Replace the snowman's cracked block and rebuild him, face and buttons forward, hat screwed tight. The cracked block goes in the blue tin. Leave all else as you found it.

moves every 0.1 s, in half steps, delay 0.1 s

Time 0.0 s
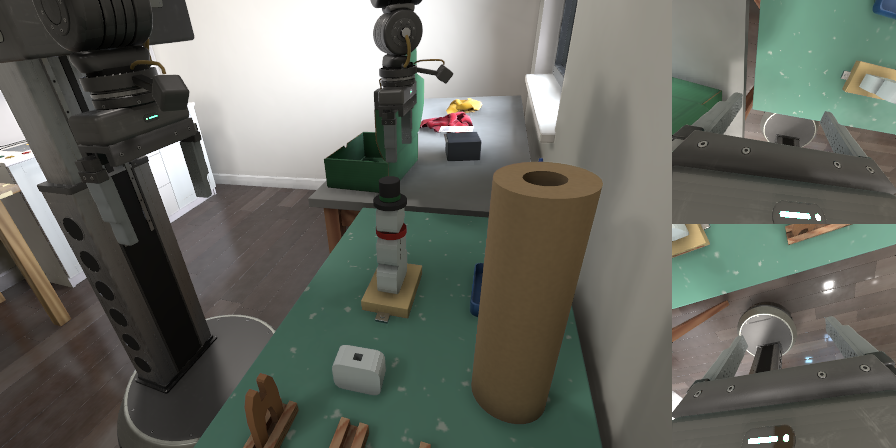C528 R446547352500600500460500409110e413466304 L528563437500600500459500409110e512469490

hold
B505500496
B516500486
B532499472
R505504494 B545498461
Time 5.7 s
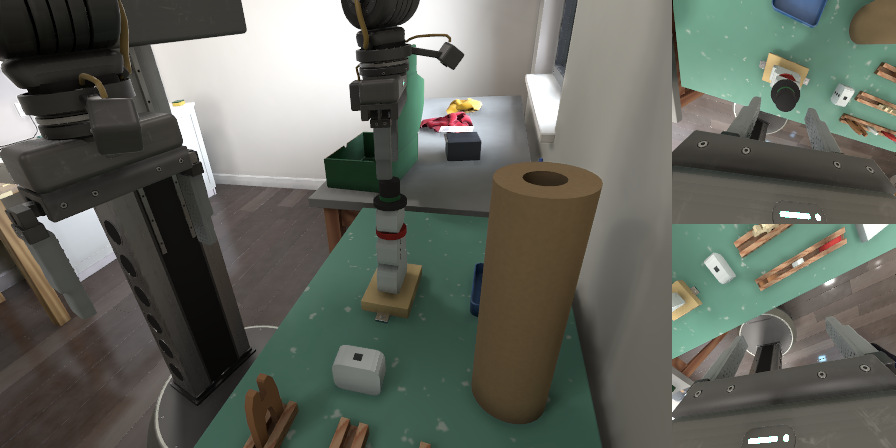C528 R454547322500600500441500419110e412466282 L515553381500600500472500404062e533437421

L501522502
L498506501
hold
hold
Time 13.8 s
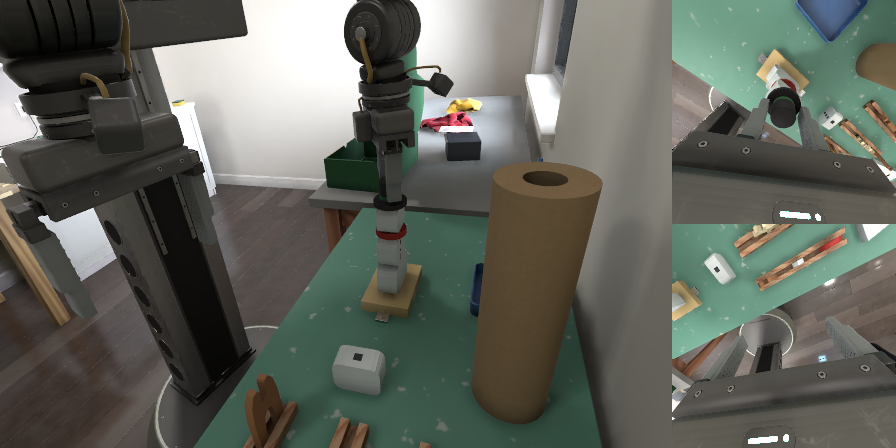C528 R454547322500600500441500419110e412466282 L515560380500600500499500400042e535449421

L500498500500548500500
hold
hold
L500502500500500500460
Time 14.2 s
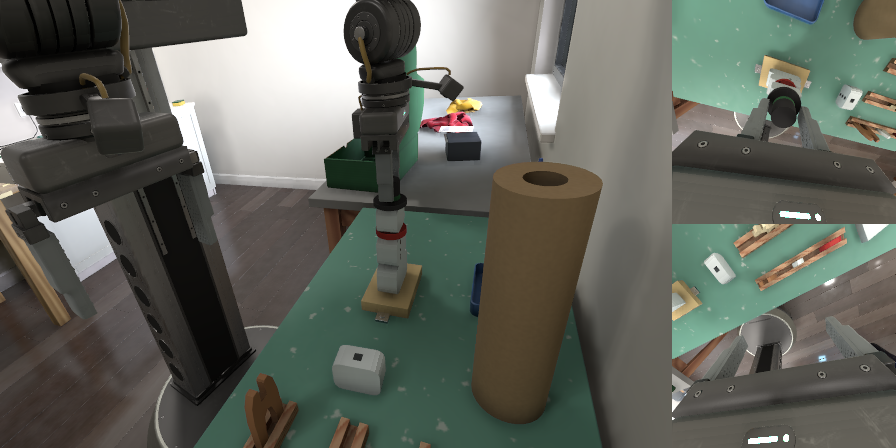C528 R454547322500600500441500419110e412466282 L515560380500600500468500405042e534446420

L500500500500500500460
L498500501500500500460
hold
L500500500500474500500
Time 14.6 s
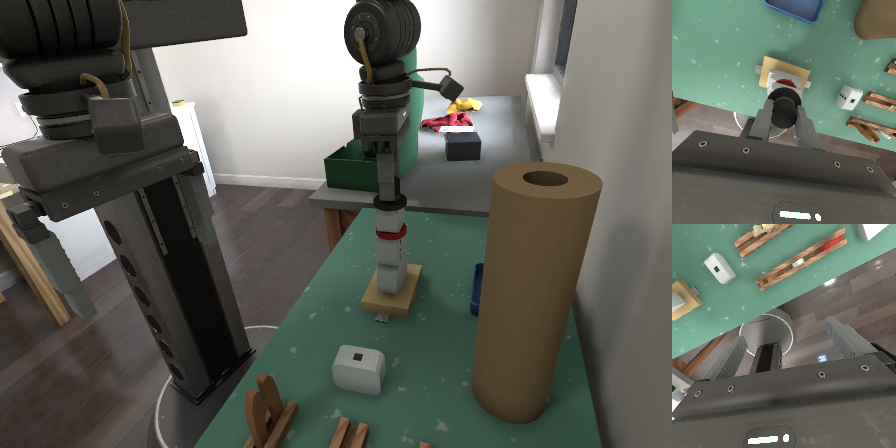C528 R454547322500600500441500419110e412466282 L515560380500600500468500405030e534447420

L500498500500430500500
L500498500500396500500
L500498500500384500500
L500498500500382500500
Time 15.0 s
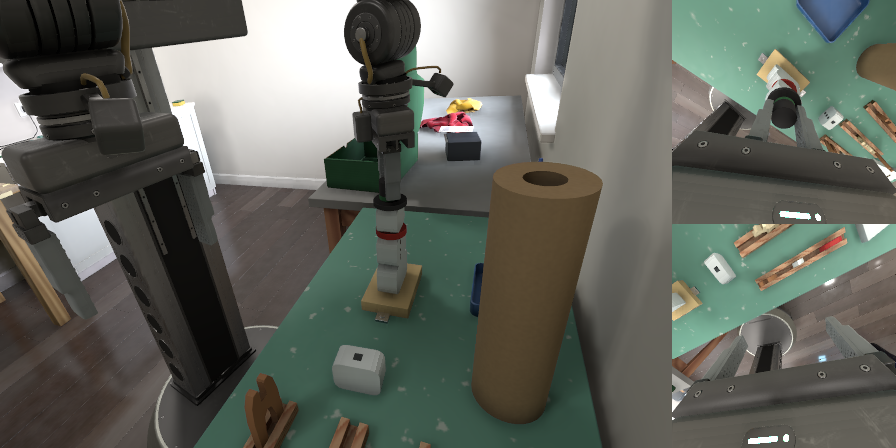C528 R454547322500600500441500419110e412466282 L515560380500600500519500402030e536449421

L500498500500382500500
L500498500500384500500
L500498500498382501500
L500498500497382500500
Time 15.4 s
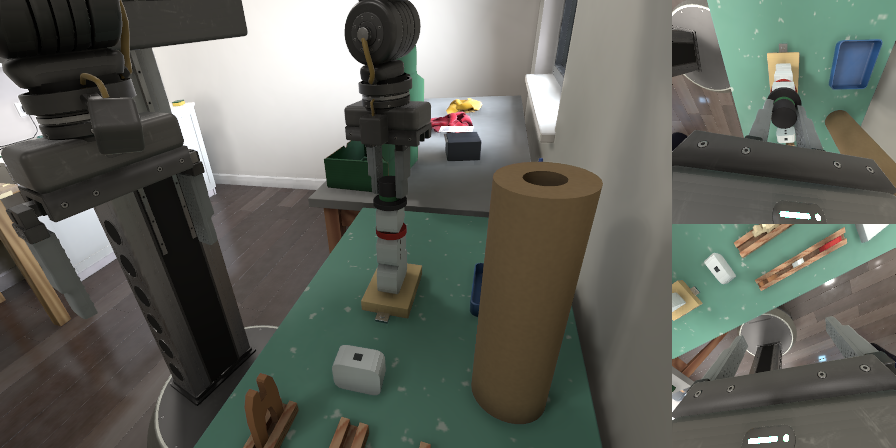C528 R454547322500600500441500419110e412466282 L515560381500600500586500448030e538456425

L500498500499382498500
L500498500499382498500e505524509
L500498500499384498500
L500498500499382498500
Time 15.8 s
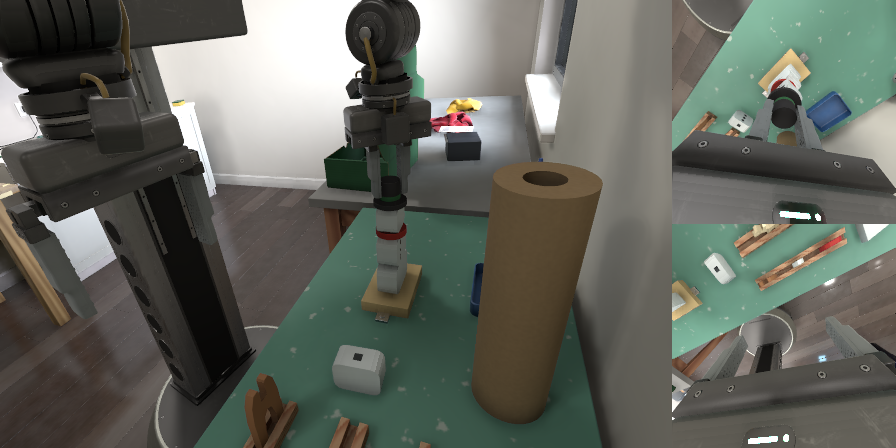C528 R454547322500600500441500419110e412466282 L515560381500600500596500529030e540461427

L500498500499382498500
L500498500499382498500e502516506
L500498500499382498500e500500500
L500498500499382498500e500500500
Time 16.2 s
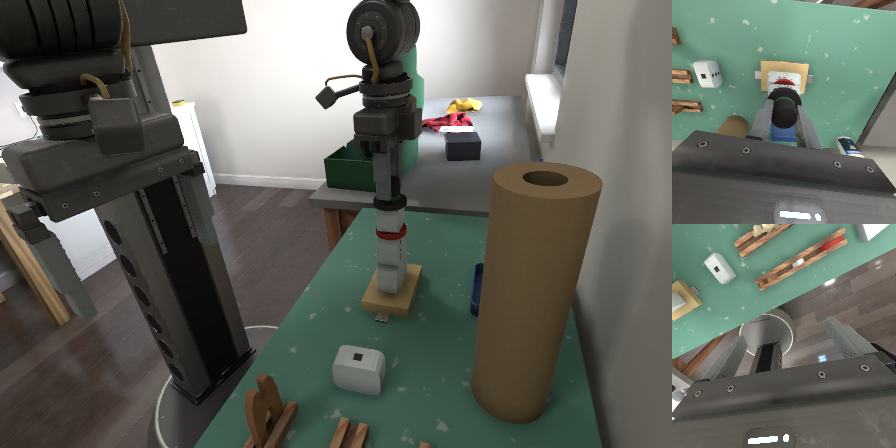C528 R454547322500600500441500419110e412466282 L515560380499600500543500590030e540466429

L500498500500382497500e498492494
L500498500500382497500e498494494
L500498500500382497500e499498498
L500498500500382497500e499496498
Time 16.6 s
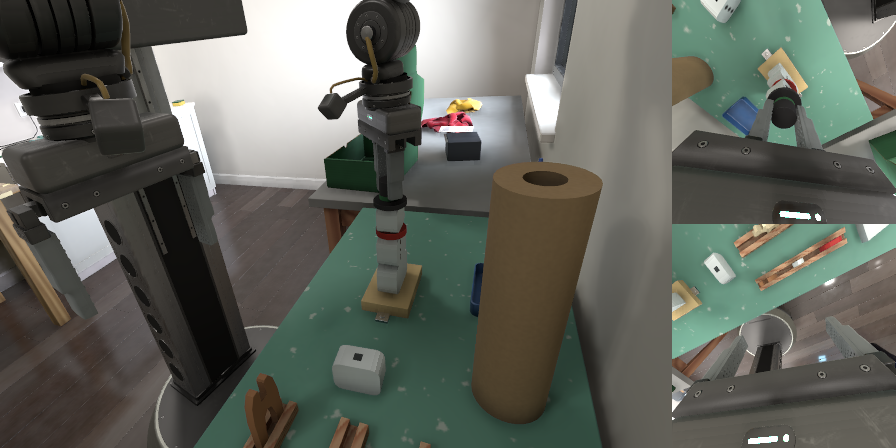C528 R454548322500600500441500419110e412466282 L515560380499600500462500592030e541466429

L500498500500382497500
L501498502500382497500e499496498
L501498502502380499500e499498498
L501498502502382499500e498490494
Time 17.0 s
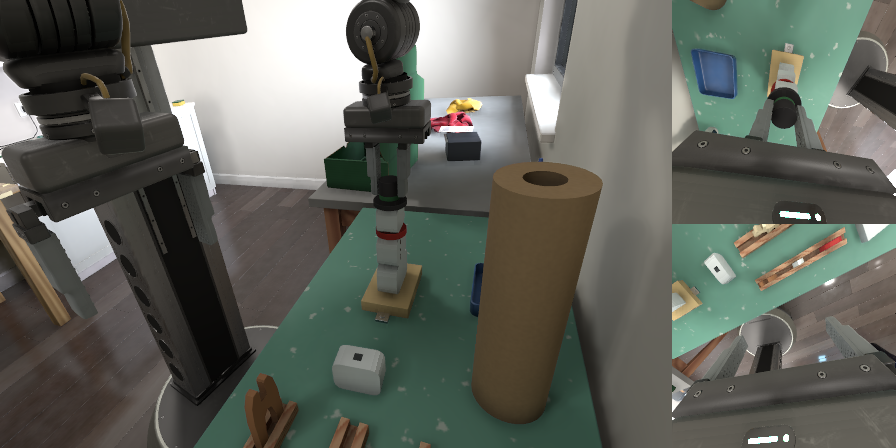C528 R454547322500600500441500419110e412466282 L515560380500600500406500533030e541466429

L500498500502384499500e498496494
L500498500502382499500
L500498500500382500500
L498498501500408500500
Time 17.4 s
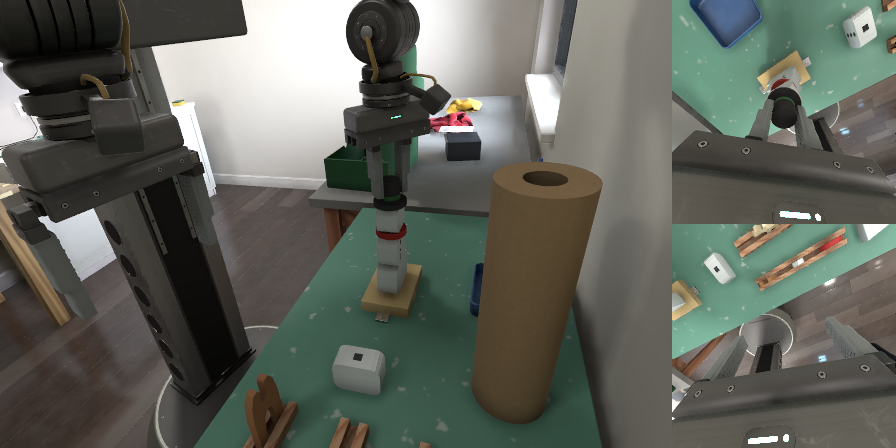C528 R454548322500600500441500419110e412466282 L515560380500600500412500453030e541466429

L498498501502450499500
hold
hold
hold
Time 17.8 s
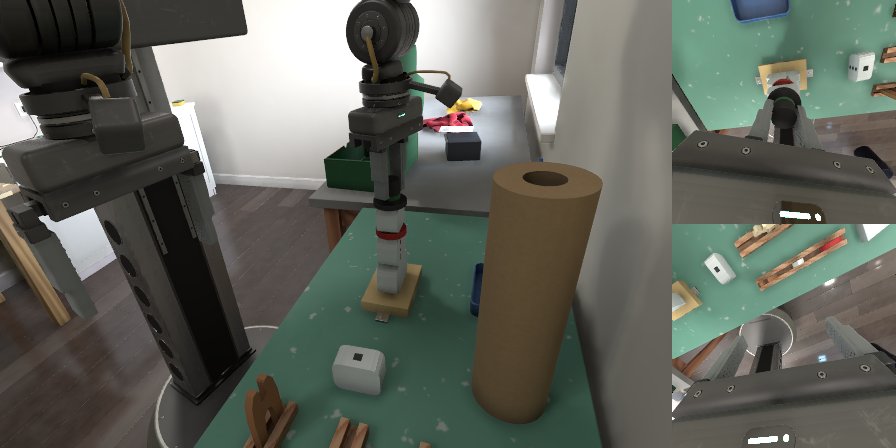C528 R454547322500600500441500419110e412466282 L515560380500600500431500427030e541470430

L498498501500500500511
hold
hold
hold
L501500502502524499500e498488494
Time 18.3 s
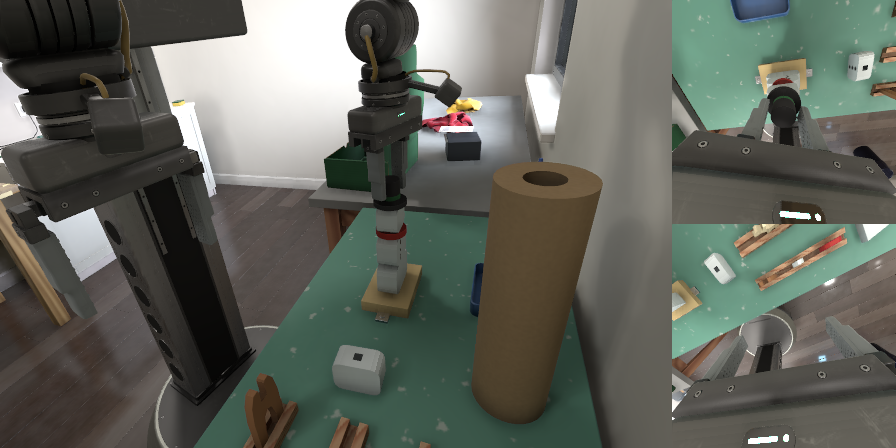C528 R454547322500600500441500419110e412466282 L515560380500600499431500427041e541469431

L502500499502568499500
L500500500500604500500
L500500500500618500500e498472491
L500500500500618500500
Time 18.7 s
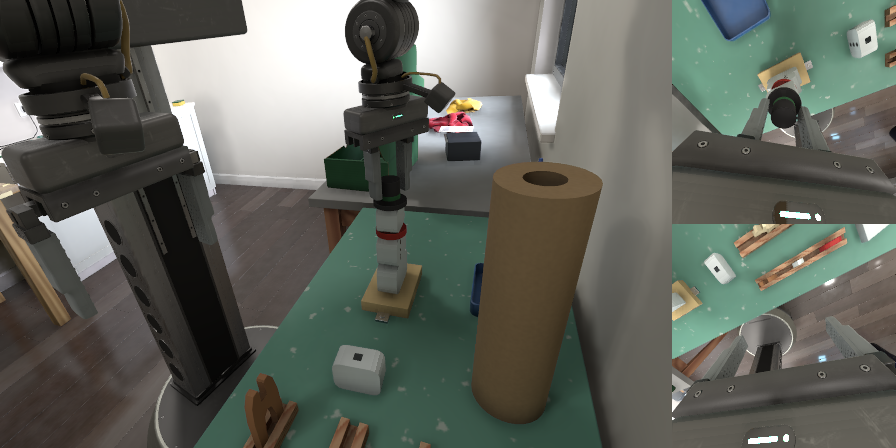C528 R454548322500600500441500419110e412466282 L515560380500600500408500461041e540467429

L500498500500618500500
L498500501501618502500
L500498500500618500500e495472486
L500500500500618500500
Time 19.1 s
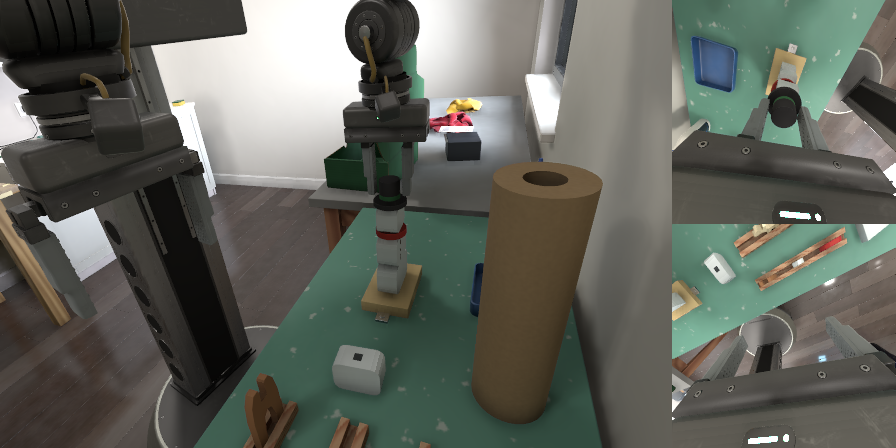C528 R454547322500600500441500419110e412466282 L515560380500600500409500542041e540461428

L500498500500618500500
Re500500500 L498500501500616500500e492472486
L500498500500618500500
L500500500500618500500
